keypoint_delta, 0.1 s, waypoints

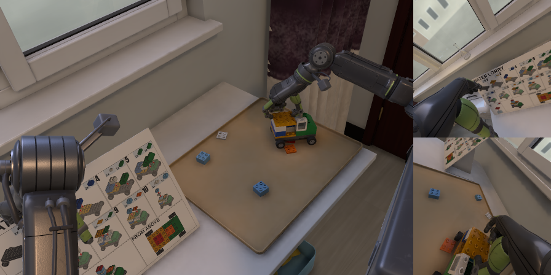R 165 743 877, 0 100 -1, -100 0 -4, 35, tips 15 13 111, 15 82 113, 7 43 74, -10 40 66, -21 39 59. L -277 468 339, 0 100 0, 84 0 -54, 96, tips 15 12 123, 21 -106 124, 4 -106 125, -13 -107 122, -28 -104 102. Base. Camera 835, -6 67 74, 100 9 0

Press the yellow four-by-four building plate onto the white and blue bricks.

R522515526504501488496501510t500499501i500501501m500500499r500500499l500500500 L499500499 B500499500
